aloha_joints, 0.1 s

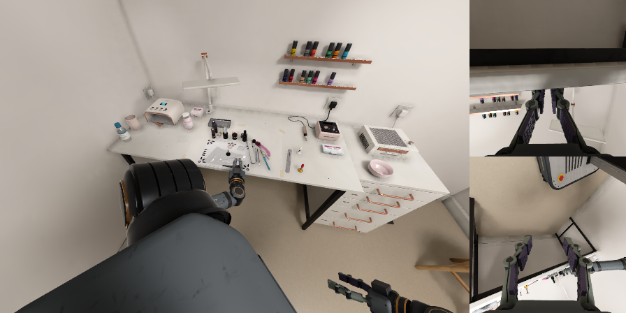R joints 7 5 85 45 -103 -64, 415 -100 730, -19 64 -75, -89 21 41, 60. L joints -25 22 96 -71 -55 108, 406 509 772, 58 80 -17, -81 59 0, 10. Torso joints 688. Camera 96 66 1420, 37 56 -75, 83 -55 0
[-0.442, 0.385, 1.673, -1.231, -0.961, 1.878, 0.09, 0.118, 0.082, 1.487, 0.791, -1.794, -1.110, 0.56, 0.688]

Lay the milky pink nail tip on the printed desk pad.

[-0.435, 0.380, 1.661, -1.237, -0.957, 1.882, 0.07, 0.119, 0.082, 1.486, 0.791, -1.794, -1.110, 0.56, 0.688]
